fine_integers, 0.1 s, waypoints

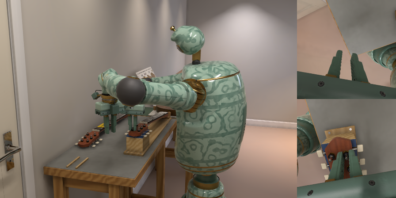R 363 24 127, 0 0 -100, 100 5 0, 12. L 381 274 193, 1 0 -100, -60 -80 0, 20. Base. Camera -90 1447 606, 25 -94 -22, -97 -26 1
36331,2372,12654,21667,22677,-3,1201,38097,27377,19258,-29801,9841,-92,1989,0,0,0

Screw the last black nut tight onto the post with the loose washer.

36284,2363,12412,26982,16007,-69,9,38069,27335,19316,-29741,9927,-139,1989,34,-14,3
